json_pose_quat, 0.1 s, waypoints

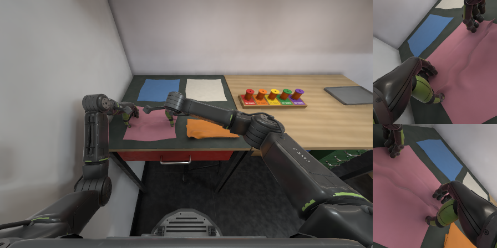R 558 80 836, 2 0 -100, 97 24 2, 53, tips 15 12 125, 21 79 126, 4 81 125, -13 76 122, -28 78 109. L 554 272 835, 2 0 -100, -97 24 -2, 54, tips 14 -10 124, 21 -77 125, 4 -81 125, -13 -79 122, -28 -81 110. Base. Head 0 49. Camera 98 1 1324, 66 0 -75, 0 -100 0
{"right": {"position": [0.558, 0.080, 0.836], "rotation": [0.007, 0.615, 0.788, 0.008], "gripper": 0.053, "thumb": [0.015, 0.012, 0.125], "index": [0.021, 0.079, 0.126], "middle": [0.004, 0.081, 0.125], "ring": [-0.013, 0.076, 0.122], "little": [-0.028, 0.078, 0.109]}, "left": {"position": [0.554, 0.272, 0.835], "rotation": [0.009, -0.615, 0.789, -0.007], "gripper": 0.054, "thumb": [0.014, -0.010, 0.124], "index": [0.021, -0.077, 0.125], "middle": [0.004, -0.081, 0.125], "ring": [-0.013, -0.079, 0.122], "little": [-0.028, -0.081, 0.110]}, "base": [0.000, 0.000, 0.000], "head": [-0.001, 0.850]}

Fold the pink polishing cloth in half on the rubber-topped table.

{"right": {"position": [0.559, 0.080, 0.834], "rotation": [0.009, 0.615, 0.788, 0.008], "gripper": 0.050, "thumb": [0.015, 0.014, 0.125], "index": [0.021, 0.078, 0.126], "ring": [-0.013, 0.077, 0.122], "little": [-0.028, 0.079, 0.109]}, "left": {"position": [0.556, 0.272, 0.832], "rotation": [0.009, -0.615, 0.789, -0.013], "gripper": 0.039, "thumb": [0.015, -0.011, 0.124], "index": [0.021, -0.076, 0.125], "middle": [0.004, -0.082, 0.126], "ring": [-0.013, -0.078, 0.122], "little": [-0.028, -0.080, 0.110]}, "base": [0.000, 0.000, -0.001], "head": [-0.011, 0.848]}
